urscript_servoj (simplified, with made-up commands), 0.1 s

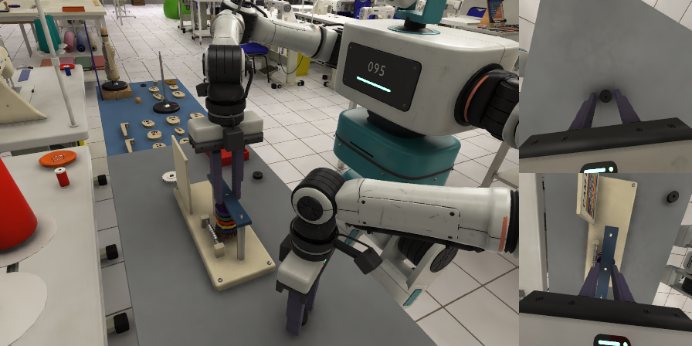R joints 104 9 -101 79 -75 84 -22, 484 0 137, 1 1 -100, -100 1 -1, 27. L joints 93 49 -107 107 -92 76 0, 439 232 19, 0 1 -100, 84 54 0, 44. Torso joints 343. Base. Camera 673 502 532, -39 -75 -54, -90 44 4
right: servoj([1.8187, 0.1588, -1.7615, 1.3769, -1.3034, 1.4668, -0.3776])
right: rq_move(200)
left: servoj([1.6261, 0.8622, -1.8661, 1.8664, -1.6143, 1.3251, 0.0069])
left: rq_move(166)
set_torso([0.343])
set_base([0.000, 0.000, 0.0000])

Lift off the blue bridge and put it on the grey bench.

right: servoj([1.8575, 0.1629, -1.7351, 1.3662, -1.2731, 1.5096, -0.3870])
right: rq_move(255)
left: servoj([1.7105, 0.8614, -1.8692, 1.8801, -1.5451, 1.3675, -0.0040])
left: rq_move(127)
set_torso([0.339])
set_base([0.000, 0.000, 0.0001])
